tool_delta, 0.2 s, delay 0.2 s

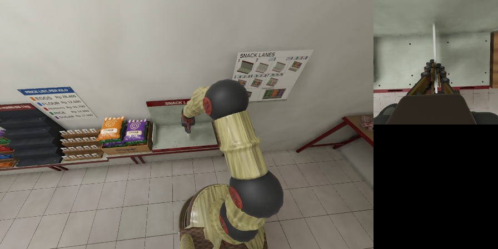R 7 807 567, -2 97 26, 100 -1 9, 4. Base. Head -6 53. Camera 1790, 0 80 60, 100 0 0

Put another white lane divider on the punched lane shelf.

R500406503501500500496
